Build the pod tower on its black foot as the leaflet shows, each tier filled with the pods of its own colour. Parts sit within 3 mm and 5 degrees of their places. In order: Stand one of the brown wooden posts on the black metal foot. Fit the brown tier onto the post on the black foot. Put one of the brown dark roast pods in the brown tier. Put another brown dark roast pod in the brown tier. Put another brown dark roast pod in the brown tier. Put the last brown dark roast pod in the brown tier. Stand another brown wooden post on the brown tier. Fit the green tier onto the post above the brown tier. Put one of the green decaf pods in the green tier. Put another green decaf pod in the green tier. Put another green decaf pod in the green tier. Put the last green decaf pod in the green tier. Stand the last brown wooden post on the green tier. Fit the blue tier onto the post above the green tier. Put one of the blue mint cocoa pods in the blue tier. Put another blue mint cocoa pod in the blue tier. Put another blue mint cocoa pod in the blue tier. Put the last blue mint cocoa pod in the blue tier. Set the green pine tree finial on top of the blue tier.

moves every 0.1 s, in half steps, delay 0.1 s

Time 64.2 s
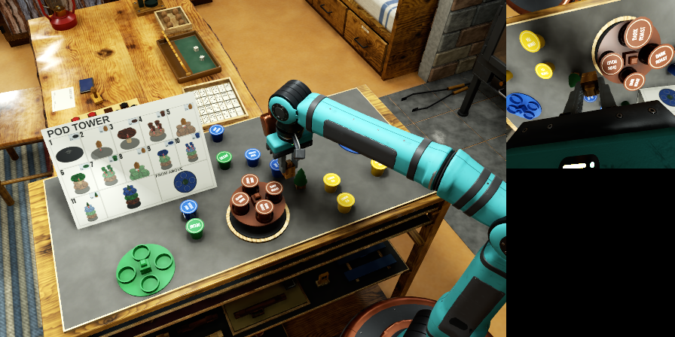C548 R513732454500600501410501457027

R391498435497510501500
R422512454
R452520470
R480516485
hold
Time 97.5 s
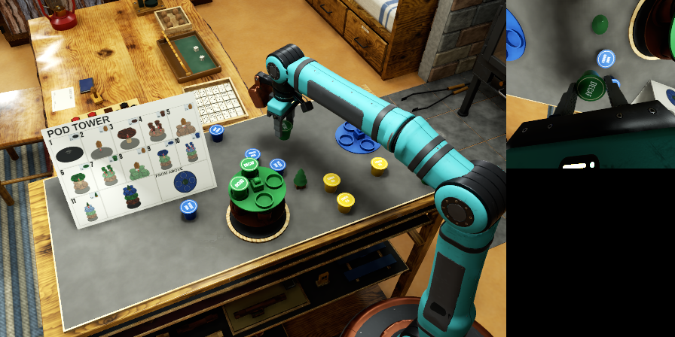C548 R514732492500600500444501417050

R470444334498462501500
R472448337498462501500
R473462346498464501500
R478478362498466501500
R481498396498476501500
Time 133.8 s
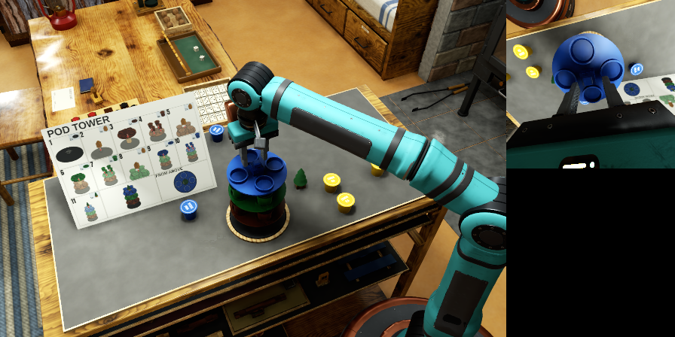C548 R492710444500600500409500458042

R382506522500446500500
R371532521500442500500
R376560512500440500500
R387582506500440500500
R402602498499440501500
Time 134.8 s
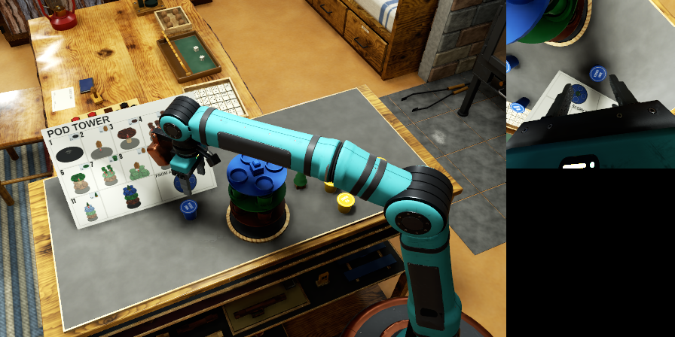C548 R450741446500600500467500405067

R470588491500474500500
R484560494
R495532497500494502500
hold
hold
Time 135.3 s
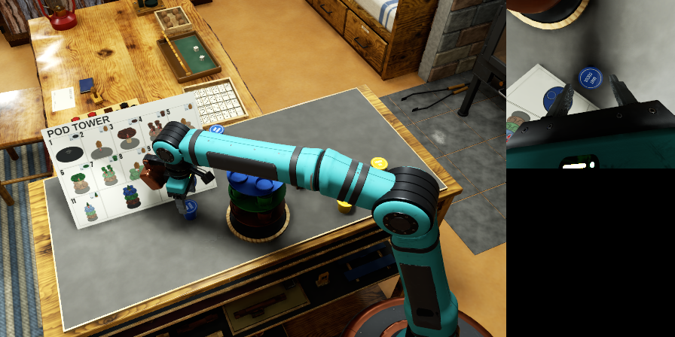C548 R445754445500600500479501402067

hold
hold
R504516499
R504534499
R502546500
R502546502
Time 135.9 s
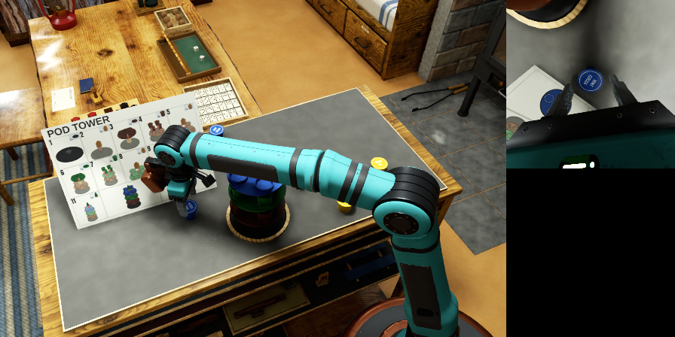C548 R445759445500600500479500402067

R502536500
R502524500
R502512500
hold
hold
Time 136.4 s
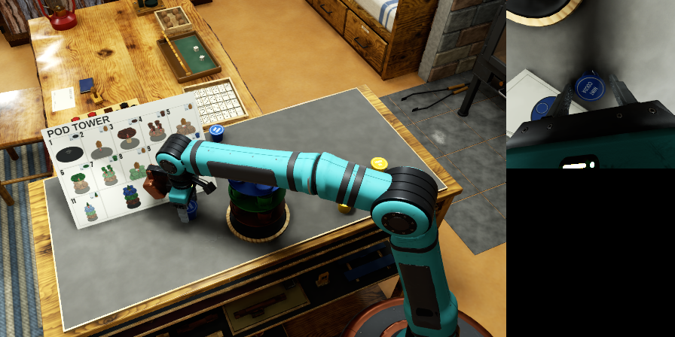C548 R445764445500600500479500402067

R502498500500500500481
hold
hold
R504496499
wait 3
R502480500
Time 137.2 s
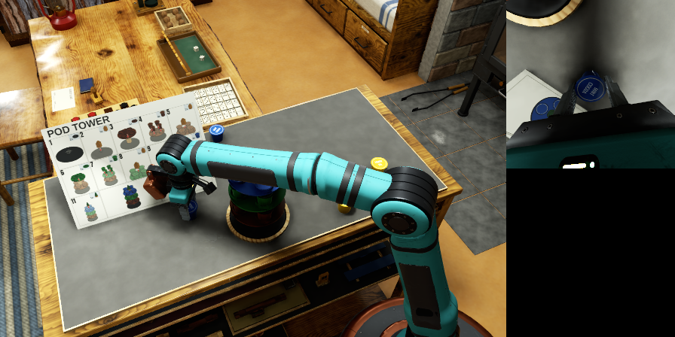C548 R445764445500600500479500402050

R504460499
R509420496
R517386492
R530358487
R541346483
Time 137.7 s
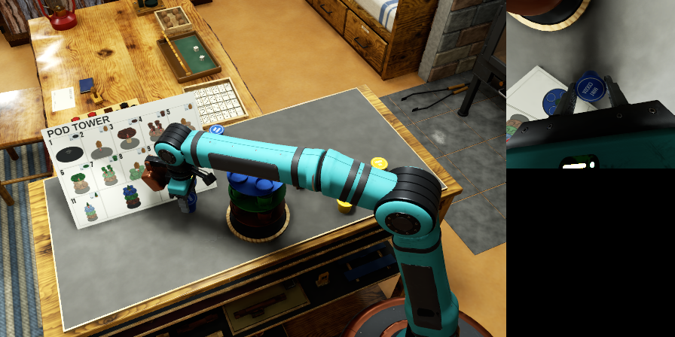C548 R447752444500600500479500402050

R551342481
R557344482
R564346482
R574352482
R591372485
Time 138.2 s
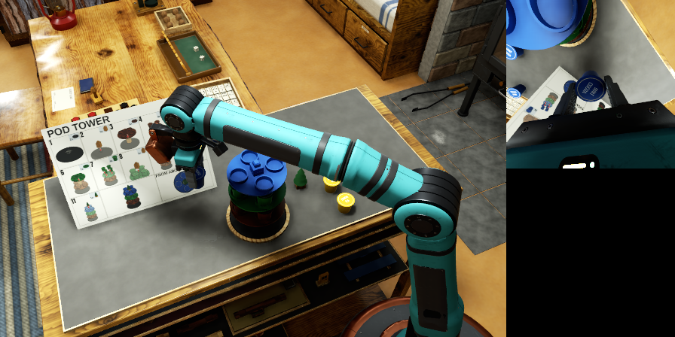C548 R457721441500600500479500402050

R610396487
R619436491
R617472493
R589502497
R559516500
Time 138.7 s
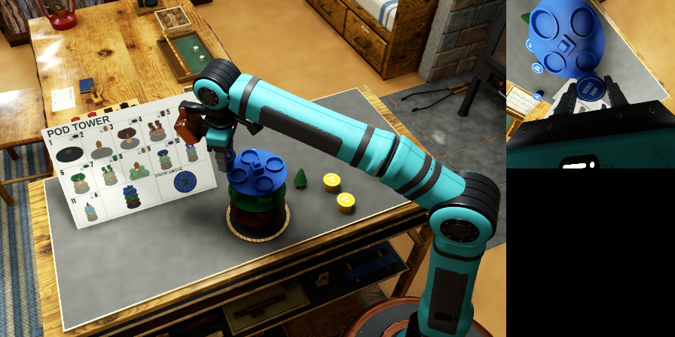C548 R478705439500600500479500402050

R529516500
hold
hold
hold
hold
R504512499
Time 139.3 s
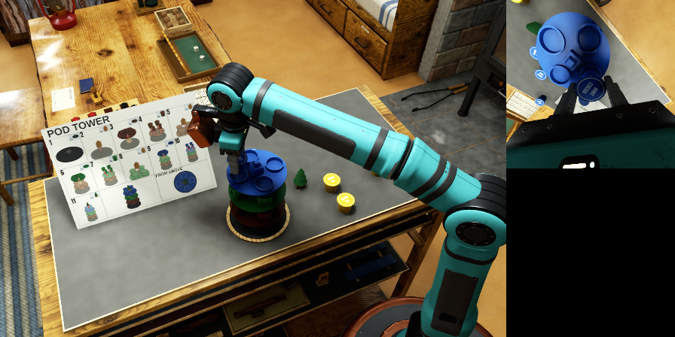C548 R483708439500600500479500402050

R504524499
R504532499
R502530500
R502522500
R502514500
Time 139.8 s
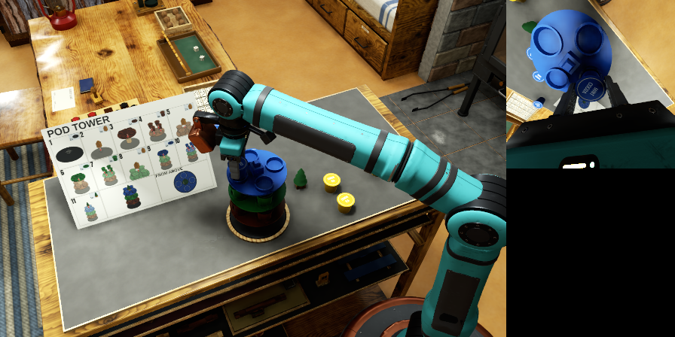C548 R483713439500600500479500402050

hold
R504502499500500500515
hold
hold
hold
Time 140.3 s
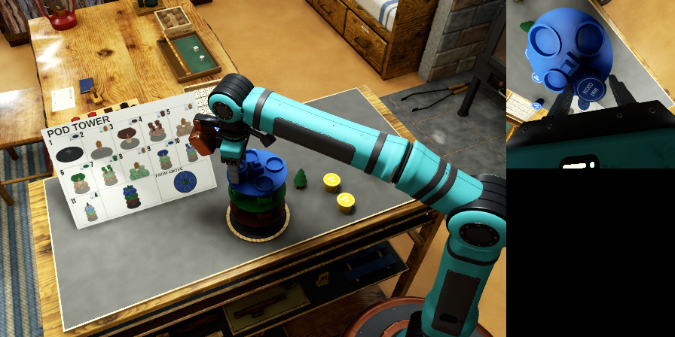C548 R483714439500600500479500402065

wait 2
R502480500
R504462501
R509444512
R519440533
R534452572
R550472610498500502503
